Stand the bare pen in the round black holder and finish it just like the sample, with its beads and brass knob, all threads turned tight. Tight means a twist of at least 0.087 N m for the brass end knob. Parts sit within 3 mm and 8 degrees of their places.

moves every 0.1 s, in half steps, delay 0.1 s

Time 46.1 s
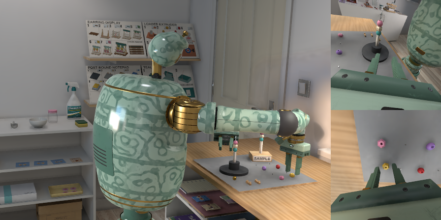C511 R636638666502600499437502578034e604573602 L571625700486535407401499515034e509592766

R499514498
hold
R498502501
R498500501500500500481
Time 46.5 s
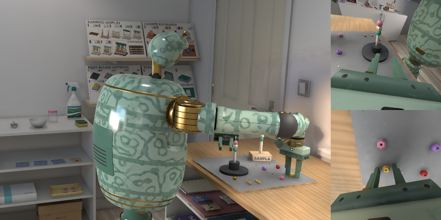C511 R636642666502600499437502578034e604575602 L571625700486535407401499515034e509592766

hold
hold
hold
R499496498499500498497
R499488498499500498506
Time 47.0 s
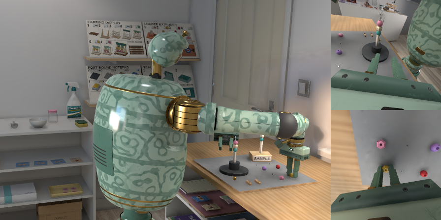C511 R636642666502600499437502578018e604575602 L571625700486535407401499515034e509592766

R497480499500500500500
R490464502
R477452504500502500500
R455444507500506500500
